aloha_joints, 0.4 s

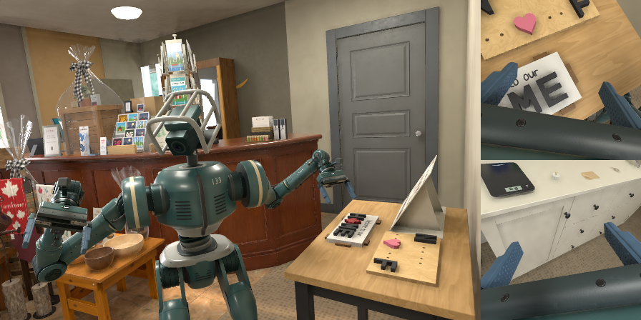R joints 1 57 52 144 -111 93 -1, 366 -392 295, 90 -2 -44, 17 -90 40, 110. L joints -57 27 107 113 -78 99 -38, 93 583 172, 66 0 -75, 0 -100 0, 110. Torso joints 309. Base. Camera 1184 -185 570, -94 30 -16, 32 94 -9
[-0.987, 0.474, 1.867, 1.975, -1.360, 1.736, -0.659, 1.00, 0.015, 1.003, 0.912, 2.509, -1.944, 1.630, -0.013, 1.00, 0.309, 0.000, 0.000, 0.000]

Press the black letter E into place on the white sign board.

[-0.992, 0.467, 1.884, 1.990, -1.364, 1.723, -0.603, 1.00, 0.015, 1.002, 0.912, 2.508, -1.943, 1.630, -0.013, 1.00, 0.309, 0.000, 0.000, 0.000]
